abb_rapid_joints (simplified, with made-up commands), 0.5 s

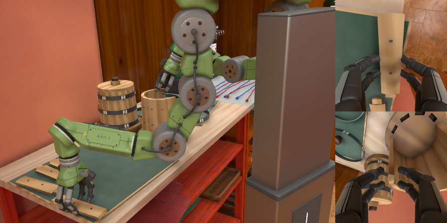R joints -5 9 58 47 59 -114 -102, 641 -52 224, 29 39 -87, -86 50 -6, 29, tips 18 -22 146, 18 23 146, -18 23 146, -18 -23 146. L joints 55 -2 19 88 49 -132 -70, 299 511 23, 0 0 -100, -45 90 0, 39, tips 18 26 146, 18 -29 146, -18 -29 146, -18 27 146. Torso joints 826. Base. Camera -606 755 643, 78 -53 -34, -57 -82 -5
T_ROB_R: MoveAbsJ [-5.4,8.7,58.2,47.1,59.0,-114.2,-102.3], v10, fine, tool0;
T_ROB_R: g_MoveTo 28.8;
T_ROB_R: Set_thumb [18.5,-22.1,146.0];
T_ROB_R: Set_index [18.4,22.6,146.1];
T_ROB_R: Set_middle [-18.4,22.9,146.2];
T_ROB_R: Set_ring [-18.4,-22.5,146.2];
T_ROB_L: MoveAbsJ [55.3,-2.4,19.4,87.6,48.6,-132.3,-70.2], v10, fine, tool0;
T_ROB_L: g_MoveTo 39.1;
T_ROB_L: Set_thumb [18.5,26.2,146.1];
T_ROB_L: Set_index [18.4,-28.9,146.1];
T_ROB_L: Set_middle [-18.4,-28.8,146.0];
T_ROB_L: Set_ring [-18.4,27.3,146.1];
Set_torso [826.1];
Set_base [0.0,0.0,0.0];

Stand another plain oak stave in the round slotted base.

T_ROB_R: MoveAbsJ [-10.3,-8.4,65.8,69.4,58.0,-115.0,-120.7], v200, fine, tool0;
T_ROB_R: g_MoveTo 30.9;
T_ROB_R: Set_thumb [18.5,-23.3,146.1];
T_ROB_R: Set_index [18.4,23.6,147.0];
T_ROB_R: Set_middle [-18.4,23.7,146.1];
T_ROB_R: Set_ring [-18.4,-24.3,146.1];
T_ROB_L: MoveAbsJ [54.8,-6.0,28.9,87.0,62.6,-146.1,-59.5], v100, fine, tool0;
T_ROB_L: g_MoveTo 24.1;
T_ROB_L: Set_thumb [18.5,1.8,136.6];
T_ROB_L: Set_index [18.4,6.6,131.6];
T_ROB_L: Set_middle [-18.4,6.7,131.5];
T_ROB_L: Set_ring [-18.4,-6.9,132.0];
